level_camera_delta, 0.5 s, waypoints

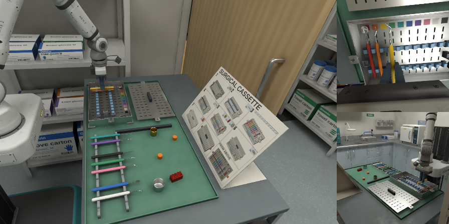R -281 570 928, 1 100 -1, 29 -1 -96, 8. Base. Camera 640, 6 60 80, 100 -10 0

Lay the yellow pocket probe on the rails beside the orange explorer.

R497525517501500500492 B500500500
